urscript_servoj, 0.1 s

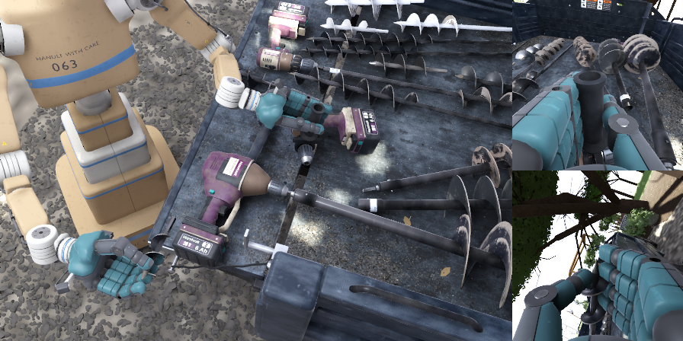R joints 49 16 67 95 -38 96, 823 -63 379, 68 71 18, 34 -9 -94, 7, tips 0 -20 180, 43 12 184, 14 12 184, -14 12 184, -43 12 183. L joints 5 35 120 152 80 -25, 544 558 210, 62 74 -25, 78 -61 11, 24, tips 0 16 193, 43 -33 198, 14 -33 198, -14 -33 198, -43 -33 198. Torso joints 479. Camera 1325 -66 1581, -44 25 -86, 45 89 2
servoj([0.8493, 0.2771, 1.1753, 1.6636, -0.6636, 1.6680]) # right
rq_move(244) # right
set_thumb([0.000, -0.020, 0.180]) # right
set_index([0.043, 0.012, 0.184]) # right
set_middle([0.014, 0.012, 0.184]) # right
set_ring([-0.014, 0.012, 0.184]) # right
set_little([-0.043, 0.012, 0.183]) # right
servoj([0.0886, 0.6067, 2.0998, 2.6501, 1.3968, -0.4364]) # left
rq_move(217) # left
set_thumb([0.000, 0.016, 0.193]) # left
set_index([0.043, -0.033, 0.198]) # left
set_middle([0.014, -0.033, 0.198]) # left
set_ring([-0.014, -0.033, 0.198]) # left
set_little([-0.043, -0.033, 0.198]) # left
set_torso([0.479])

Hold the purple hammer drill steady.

servoj([0.8465, 0.2766, 1.1791, 1.6642, -0.6635, 1.6701]) # right
rq_move(255) # right
set_thumb([0.000, -0.002, 0.172]) # right
set_index([0.043, 0.004, 0.180]) # right
set_middle([0.014, 0.004, 0.180]) # right
set_ring([-0.014, 0.004, 0.180]) # right
set_little([-0.043, 0.004, 0.180]) # right
servoj([0.1990, 0.5851, 2.1008, 2.6390, 1.4928, -0.5233]) # left
rq_move(241) # left
set_thumb([0.000, -0.067, 0.140]) # left
set_index([0.043, 0.028, 0.179]) # left
set_middle([0.014, 0.029, 0.179]) # left
set_ring([-0.014, 0.029, 0.179]) # left
set_little([-0.043, 0.028, 0.179]) # left
